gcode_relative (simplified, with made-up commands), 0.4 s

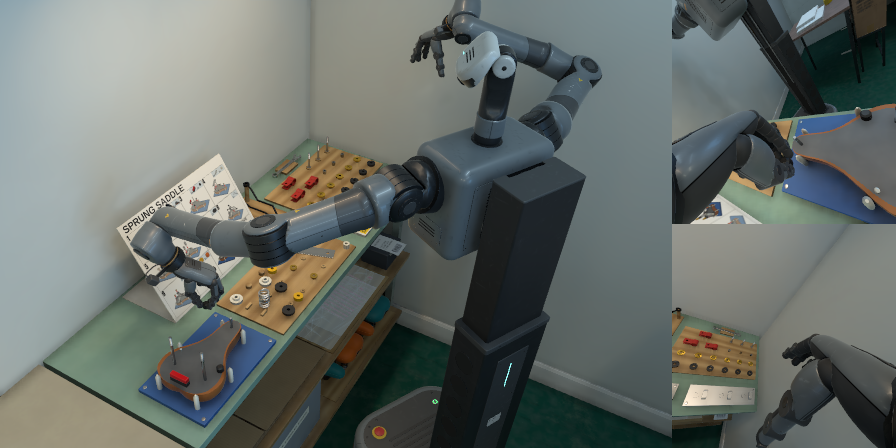R 551 -253 498, 0 0 -100, 100 0 0, 96, tips 17 -13 122, 29 106 123, 6 107 125, -18 107 121. L 332 585 130, -3 0 -100, 38 92 -1, 7, tips 15 -36 123, 24 -58 125, 6 -61 124, -14 -43 56. Base. Camera -789 952 1287, 65 -44 -62, -54 -84 3

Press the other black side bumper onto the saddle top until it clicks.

T2 G91 G1 X44.6 Y-83.8 Z12.7 A-0.6 B-0.3 C11.4 S0.0
